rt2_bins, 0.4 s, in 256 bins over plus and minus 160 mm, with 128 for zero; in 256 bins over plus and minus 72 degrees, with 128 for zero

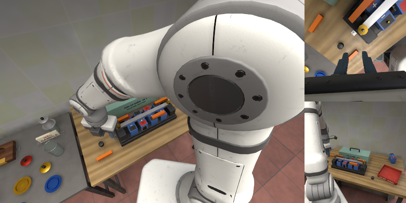R 213 375 876, 0 0 -100, -3 -100 0, 32. Base. Head 8 53. Camera -3 161 1410, 60 9 -79, 14 -99 0

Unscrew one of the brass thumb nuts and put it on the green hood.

0 143 122 145 129 129 49 182 128 128 128 128 128
